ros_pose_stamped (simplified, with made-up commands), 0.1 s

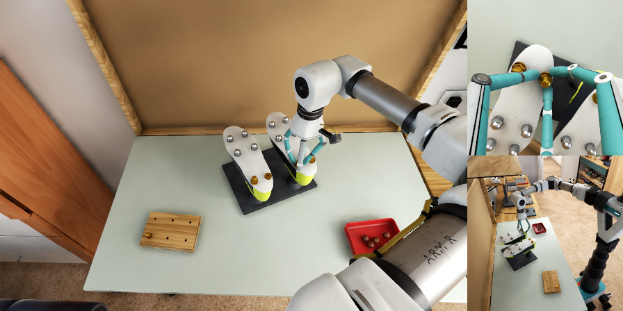R 487 -448 179, 0 0 -100, -3 100 0, 20, tips 0 -16 199, 17 5 199, -11 11 199. Camera 39 -208 852, 61 -6 -79, -19 -98 -7
pose: {position: {x: 0.4867, y: -0.4477, z: 0.1794}, orientation: {x: 0.015, y: -1.000, z: -0.002, w: 0.001}}
gripper: {position: 0.0204}
thumb: {thumb_x: 0.0000, thumb_y: -0.0163, thumb_z: 0.1991}
index: {index_x: 0.0167, index_y: 0.0050, index_z: 0.1992}
middle: {middle_x: -0.0113, middle_y: 0.0114, middle_z: 0.1992}

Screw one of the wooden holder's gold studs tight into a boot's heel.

pose: {position: {x: 0.4870, y: -0.4463, z: 0.1899}, orientation: {x: 0.041, y: -0.999, z: 0.000, w: -0.002}}
gripper: {position: 0.0238}
thumb: {thumb_x: 0.0000, thumb_y: -0.0185, thumb_z: 0.1992}
index: {index_x: 0.0182, index_y: 0.0057, index_z: 0.1991}
middle: {middle_x: -0.0128, middle_y: 0.0122, middle_z: 0.1991}
